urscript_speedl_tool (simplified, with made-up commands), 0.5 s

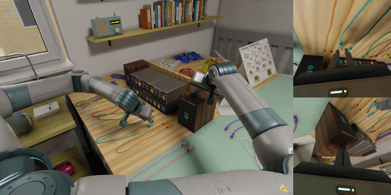R 213 398 667, -8 68 73, -90 -37 24, 2. L -29 536 643, 27 82 50, -88 0 47, 24. Base. Camera 595, -3 53 85, 100 7 0

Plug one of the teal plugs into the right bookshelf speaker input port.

right: speedl(in_tool([0.000, 0.000, 0.000, 0.00, 0.00, 0.00]), a=5)
right: rq_move(241)
left: speedl(in_tool([0.018, -0.003, 0.051, 0.01, 0.00, 0.01]), a=5)
left: rq_move(208)
set_base([0.000, 0.000, 0.000])
